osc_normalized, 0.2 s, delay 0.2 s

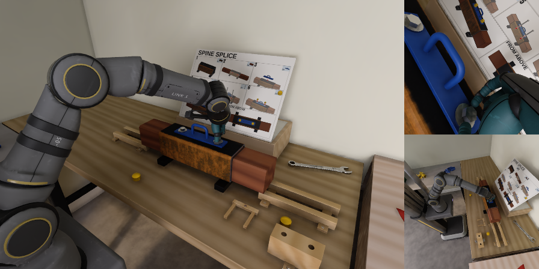R 596 -79 953, -2 -2 -100, 95 31 -3, 15, tips 13 19 90, 14 56 91, 6 37 54. Base. Camera 17 -418 1348, 72 50 -48, 57 -82 -2

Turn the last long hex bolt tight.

[0.011, 0.011, -0.001, 0.005, 0.002, 0.408, 0.66, 0.000, 0.000, 0.000, 0.000, 0.000, 0.000, 0.000, -0.001, 0.018, 0.000, 0.000, 0.000]
